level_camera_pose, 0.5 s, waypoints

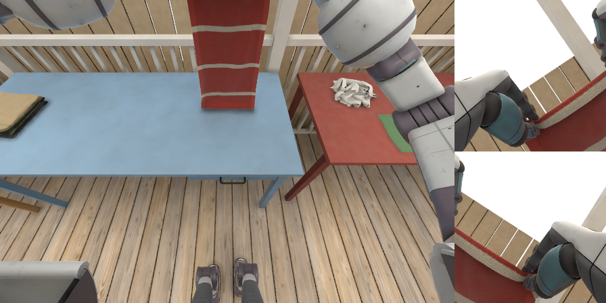R 111 182 746, -13 77 63, -15 -64 76, 0, tips 18 45 153, 30 64 155, 7 66 156. L -109 184 743, 12 77 63, -15 64 -75, 0, tips 22 -44 154, 31 -65 155, 6 -61 155. Base. Head 0 58. Camera 1503, 0 85 53, 100 0 0
R528546436487577563485436576000t500500500i500500500m500500500 L473546436512577563485564425000t500500500i500500500m500500500 B500500500 E500500

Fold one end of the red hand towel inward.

R528545443487577563486436575000t508538483i499473487m500485492 L473546443512577563485564425000t504462483i497525488m501512493 B474501500
